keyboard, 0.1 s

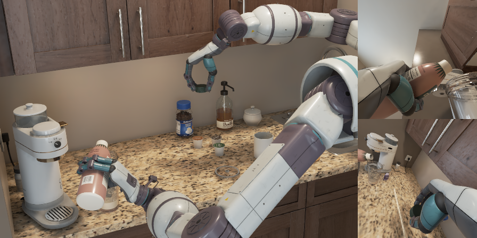R 59 509 1653, 0 100 1, -92 0 39, 34, tips 24 29 153, 31 83 154, 7 83 155. L -315 662 1290, -99 0 13, 5 92 38, 40, tips 21 -30 151, 29 -95 152, 5 -85 152. Camera 867, -2 36 93, 100 4 0

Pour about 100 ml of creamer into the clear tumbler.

R> x15 L> x15
